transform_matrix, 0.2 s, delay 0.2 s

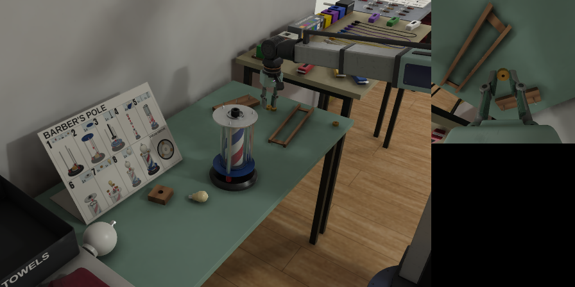R -29 -750 122, -1 -1 -100, 78 -62 0, 25. Base. Camera 1225 -81 893, -67 -49 -56, -59 80 0
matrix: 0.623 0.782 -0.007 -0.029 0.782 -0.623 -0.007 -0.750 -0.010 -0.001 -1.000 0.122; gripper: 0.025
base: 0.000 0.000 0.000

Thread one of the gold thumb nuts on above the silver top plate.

matrix: 0.412 0.911 -0.004 0.060 0.911 -0.412 -0.004 -0.719 -0.005 -0.002 -1.000 0.192; gripper: 0.012
